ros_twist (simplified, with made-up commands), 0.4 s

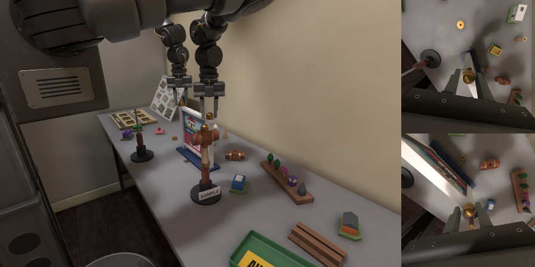R 497 -92 244, 0 0 -100, 80 -60 0, 35. L 517 138 243, 0 0 -100, 79 -62 0, 35. Camera 15 -683 489, 55 74 -39, 80 -61 -3

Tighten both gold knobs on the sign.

right_twist: {linear: {x: 0.001, y: 0.000, z: -0.001}, angular: {x: 0.00, y: 0.00, z: 2.24}}
right_gripper: {position: 0.035}
left_twist: {linear: {x: 0.000, y: 0.000, z: 0.000}, angular: {x: -0.01, y: 0.00, z: 2.24}}
left_gripper: {position: 0.035}
